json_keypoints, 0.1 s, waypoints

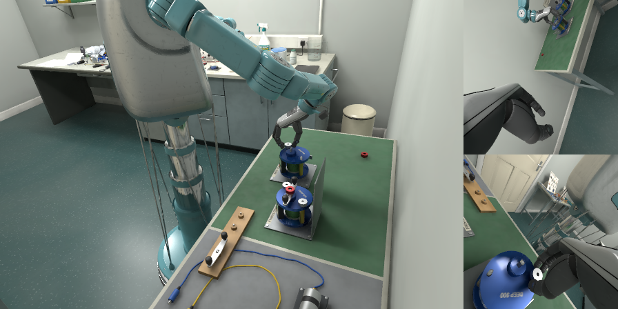R 339 -275 101, 0 0 -100, -87 49 0, 23, tips 15 28 124, 24 66 125, 6 66 125. L 459 297 210, 31 14 -94, -42 91 0, 11, tips 16 -28 124, 16 -65 125, 6 -43 74. Base. Camera -105 -1093 656, 24 81 -53, 94 -33 -9
{"right": {"points": [338.1, -275.5, 220.8, 357.3, -285.6, 100.9, 319.7, -264.3, 100.8], "thumb": [14.6, 27.7, 124.0], "index": [23.7, 65.7, 124.8], "middle": [6.3, 66.2, 124.7]}, "left": {"points": [422.2, 280.1, 323.2, 452.8, 311.5, 210.4, 465.8, 283.5, 210.4], "thumb": [15.6, -28.4, 124.2], "index": [15.6, -65.4, 125.1], "middle": [6.4, -43.0, 74.3]}, "base": [0.0, 0.0, 0.000]}

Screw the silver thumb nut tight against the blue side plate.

{"right": {"points": [339.3, -275.1, 222.4, 359.8, -268.5, 102.3, 318.1, -282.9, 102.5], "thumb": [13.7, 26.7, 123.6], "index": [23.6, 66.4, 124.8], "middle": [6.3, 66.8, 124.7]}, "left": {"points": [422.8, 279.6, 323.9, 452.8, 311.2, 211.0, 466.1, 283.4, 211.0], "thumb": [15.5, -27.9, 124.2], "index": [15.3, -64.6, 125.1], "middle": [6.3, -42.9, 73.7]}, "base": [-0.2, -0.3, 0.000]}
